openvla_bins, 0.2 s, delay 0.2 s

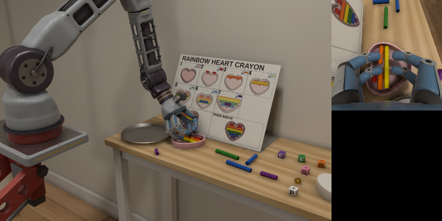R 84 90 1247, 52 84 -18, -67 26 -69, 22, tips 18 -19 131, 18 19 131, -18 18 131, -18 -17 130. Base. Camera 535, -3 -94 -33

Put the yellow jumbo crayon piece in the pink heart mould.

128 125 127 128 128 128 44 128 128 128 128 128 128 128 128 128 128 128 128 128 128 128
